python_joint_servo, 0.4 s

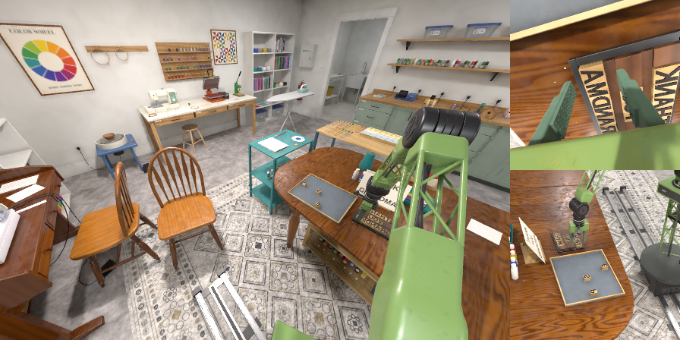R joints 8 55 99 0 26 -76, 888 -114 42, 0 0 -100, 93 -37 0, 60. Torso joints 702. Base. Camera 21 228 878, 75 31 -59, 38 -93 0
arm.servo_j([0.138, 0.963, 1.729, 0.001, 0.448, -1.325])
arm.gripper.move(0.060)
torso.move(0.702)
base.move(0.000, 0.000, 0.000)

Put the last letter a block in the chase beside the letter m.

arm.servo_j([0.201, 0.888, 1.721, 0.001, 0.530, -1.389])
arm.gripper.move(0.104)
